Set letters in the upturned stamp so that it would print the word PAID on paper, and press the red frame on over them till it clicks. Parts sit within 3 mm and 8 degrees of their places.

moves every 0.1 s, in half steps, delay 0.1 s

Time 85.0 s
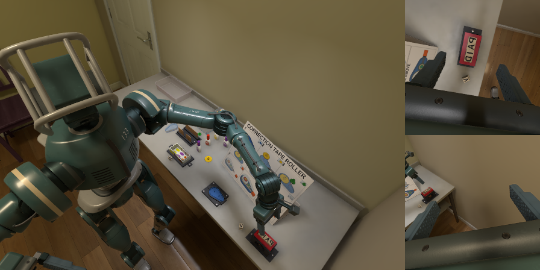C548 R444619255590540484492478403110e341649254 L562705325519596478425500434080e522654406

hold
hold
hold
hold
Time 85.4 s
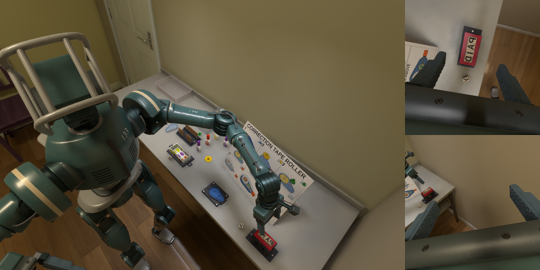C548 R444619255590540484492478403110e341649254 L562705325519596478425500434080e522654406

done
